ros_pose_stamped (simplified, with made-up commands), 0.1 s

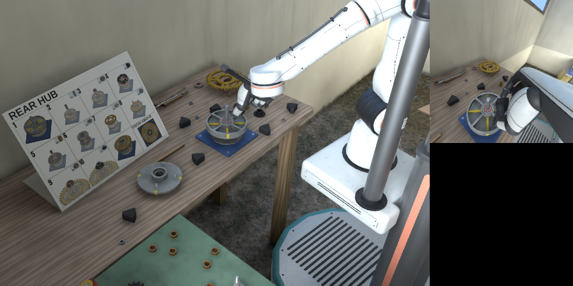R 396 269 126, 39 17 -90, 48 -88 4, 9, tips 25 45 154, 25 87 156, 9 64 89, -14 61 79, -31 59 72. Base. Camera -482 1052 957, 61 -47 -64, -62 -78 -1
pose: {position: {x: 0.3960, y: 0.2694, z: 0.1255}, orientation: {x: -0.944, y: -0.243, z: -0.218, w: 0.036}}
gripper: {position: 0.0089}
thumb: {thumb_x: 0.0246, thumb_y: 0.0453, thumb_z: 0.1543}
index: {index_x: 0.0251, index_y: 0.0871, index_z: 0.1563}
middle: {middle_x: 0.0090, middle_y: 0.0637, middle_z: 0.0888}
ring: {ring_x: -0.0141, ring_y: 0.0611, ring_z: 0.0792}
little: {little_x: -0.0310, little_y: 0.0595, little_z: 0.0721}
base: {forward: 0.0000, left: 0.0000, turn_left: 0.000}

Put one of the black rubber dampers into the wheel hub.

pose: {position: {x: 0.3948, y: 0.2685, z: 0.1026}, orientation: {x: -0.946, y: -0.240, z: -0.213, w: 0.034}}
gripper: {position: 0.0000}
thumb: {thumb_x: 0.0255, thumb_y: 0.0522, thumb_z: 0.1520}
index: {index_x: 0.0262, index_y: 0.0804, index_z: 0.1536}
middle: {middle_x: 0.0090, middle_y: 0.0640, middle_z: 0.0896}
ring: {ring_x: -0.0143, ring_y: 0.0615, ring_z: 0.0789}
little: {little_x: -0.0304, little_y: 0.0594, little_z: 0.0721}
